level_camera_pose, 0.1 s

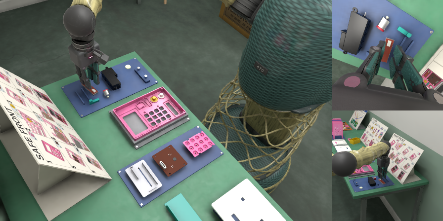R -198 743 715, 0 100 0, -69 0 -72, 21. Camera 799, 7 78 62, 100 -8 0
R450686429500600500431500428021

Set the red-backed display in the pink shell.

R450688429500600500431500428018
